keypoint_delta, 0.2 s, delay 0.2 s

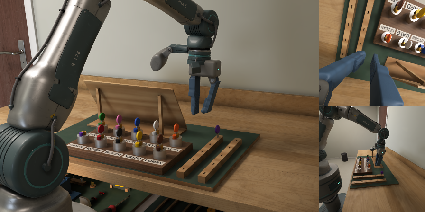R 93 376 1145, -7 99 -10, -87 -1 50, 18. Camera 498, -1 30 95, 100 5 0

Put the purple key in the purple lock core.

R558517516500498496500499496
